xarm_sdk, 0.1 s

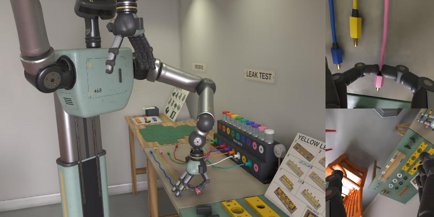R 457 -165 583, 0 0 -100, 0 100 0, 126, tips 0 -75 145, 23 74 147, 0 74 147, -23 74 147. L 396 231 12, -3 -5 -100, 52 85 -5, 1, tips 0 11 126, 23 -94 137, 0 -8 129, -23 -93 137. Base. Camera 1112 -753 628, -66 73 -20, 75 66 -4
right.set_servo_cartesian([456.9, -164.9, 582.5, -180.0, -0.2, 180.0])
right.set_gripper_position(850)
right.move_thumb(0.0, -75.3, 145.1)
right.move_index(23.0, 73.6, 146.7)
right.move_middle(0.0, 73.6, 146.7)
right.move_ring(-23.0, 73.6, 146.7)
left.set_servo_cartesian([396.4, 230.8, 11.8, -176.9, 0.1, 148.8])
left.set_gripper_position(9)
left.move_thumb(0.0, 11.5, 126.1)
left.move_index(23.0, -93.8, 136.6)
left.move_middle(0.0, -7.6, 128.7)
left.move_ring(-23.0, -93.4, 136.9)
base.move(0.0, 0.0, 0.0)

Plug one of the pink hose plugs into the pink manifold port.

right.set_servo_cartesian([456.6, -164.7, 582.7, -179.9, -0.1, 180.0])
left.set_servo_cartesian([396.7, 230.8, 36.1, -176.9, 0.1, 148.8])
left.set_gripper_position(2)
left.move_thumb(0.0, 6.5, 124.9)
left.move_index(23.0, -88.4, 140.3)
left.move_middle(0.0, 0.4, 124.5)
left.move_ring(-23.0, -88.1, 140.0)
base.move(0.0, -0.1, 0.0)
